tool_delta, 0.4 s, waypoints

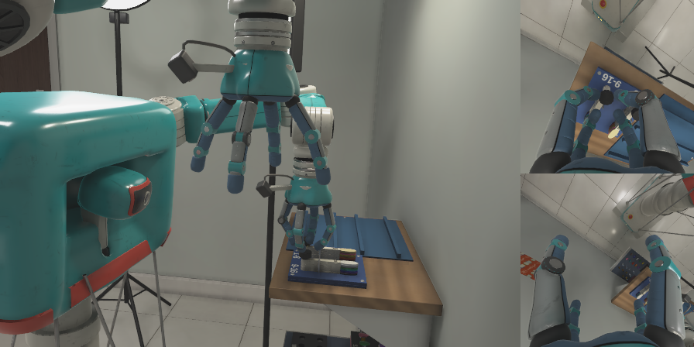R 1 98 484, 0 100 0, 29 0 96, 126, tips 0 -73 123, 72 0 123, 0 72 123, -72 0 123. L 94 293 778, 1 100 0, -91 0 41, 31, tips 0 22 123, 22 0 123, 0 -22 123, -22 0 123. Base. Camera 355, 1 21 98, 100 -3 0

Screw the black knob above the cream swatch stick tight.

R500500500 L490503493500500399501t500499500i500500500m500500500r500500500 B500500500
